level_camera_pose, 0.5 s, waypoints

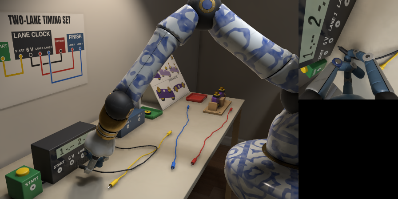R -181 433 688, -42 87 24, 76 49 -42, 14, tips 0 28 100, 8 2 145, -8 3 145. Base. Camera 475, 0 30 95, 100 -1 0
R455608422458587524576549458014t500500500i500500500m500500500 B500500500

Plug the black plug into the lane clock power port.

R452608424458587525574549454000i490499495m510498495 B500501500
